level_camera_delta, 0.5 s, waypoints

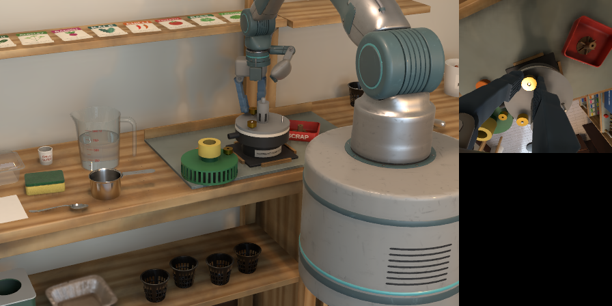R 89 748 1977, 3 100 -1, 98 -3 -17, 23. Base. Camera 867, 1 41 91, 100 -2 0

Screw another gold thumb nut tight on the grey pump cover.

R491501492503627503492
